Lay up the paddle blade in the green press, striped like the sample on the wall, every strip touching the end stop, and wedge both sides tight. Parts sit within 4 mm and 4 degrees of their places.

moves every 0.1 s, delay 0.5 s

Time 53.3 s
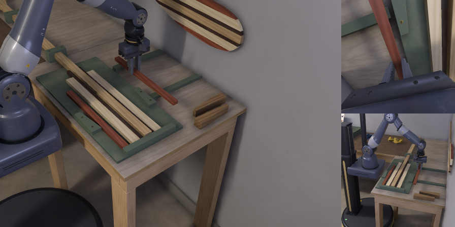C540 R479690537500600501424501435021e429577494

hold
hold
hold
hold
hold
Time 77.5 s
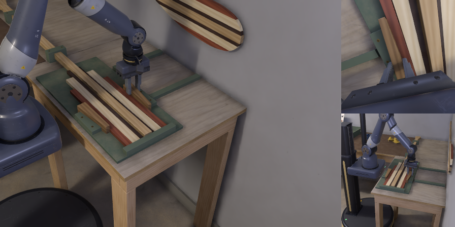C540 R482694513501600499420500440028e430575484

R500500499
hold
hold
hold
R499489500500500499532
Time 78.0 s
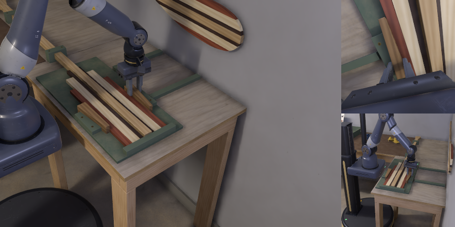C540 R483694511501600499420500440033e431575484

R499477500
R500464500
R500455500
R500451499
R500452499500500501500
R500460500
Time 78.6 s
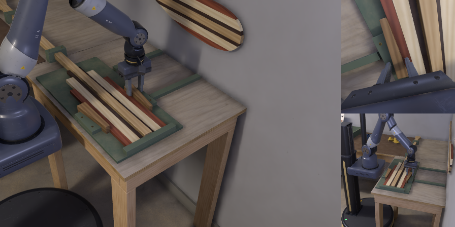C540 R483691511502600499420501440043e428573482

R500472500
R499486500
hold
hold
R500500499
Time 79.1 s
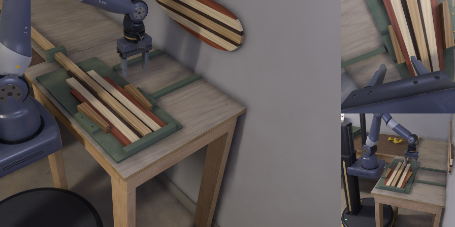C540 R483669511502600499420501440071e418568477

hold
hold
hold
hold
hold
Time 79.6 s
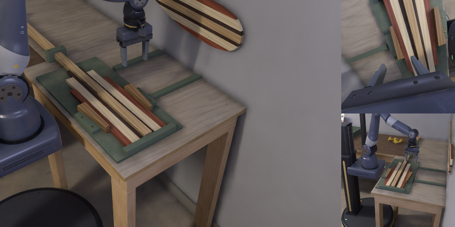C540 R483662512501600499420501440071e415567475

hold
hold
hold
hold
hold
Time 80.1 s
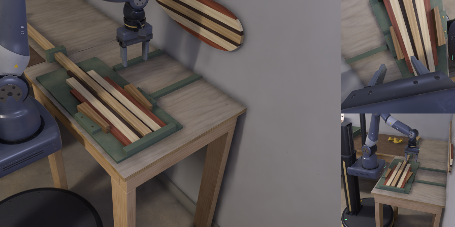C540 R483662511501600499420500440071e415567475

done
